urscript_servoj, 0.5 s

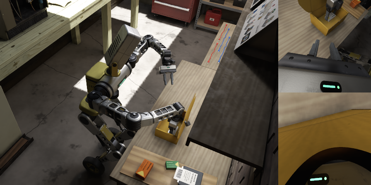R joints 97 15 -99 72 -81 85 -124, 519 -55 22, 0 0 -100, 0 -100 0, 83. L joints 84 91 -66 134 -67 53 -13, 368 206 157, 44 -63 -64, -82 -57 0, 35. Torso joints 284. Base. Camera 713 -1108 1347, -28 66 -70, 90 44 5
servoj([1.6898, 0.2694, -1.7213, 1.2565, -1.4224, 1.4913, -2.1702]) # right
rq_move(62) # right
servoj([1.4600, 1.5919, -1.1486, 2.3462, -1.1771, 0.9286, -0.2194]) # left
rq_move(173) # left
set_torso([0.284])
set_base([0.000, 0.000, 0.0000])

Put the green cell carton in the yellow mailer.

servoj([1.6968, 0.2695, -1.7173, 1.2561, -1.4179, 1.4990, -2.1706]) # right
rq_move(28) # right
